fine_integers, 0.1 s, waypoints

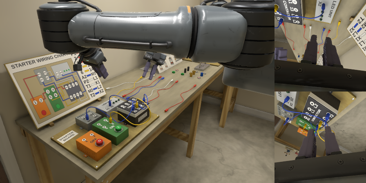R 453 -77 1021, 1 56 -83, -74 -55 -39, 22. L 586 81 1049, 1 -50 -87, 100 1 0, 18. Base. Camera -19 642 1353, 54 -72 -43, -80 -60 0
45337,-7687,102149,-23493,10496,3064,2248,58623,8104,104880,19197,19286,-5114,1757,0,0,0

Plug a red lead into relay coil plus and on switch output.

47193,-9826,101841,-24534,3769,1055,2247,56287,7948,107849,19283,19395,-5141,5756,-13,-6,8
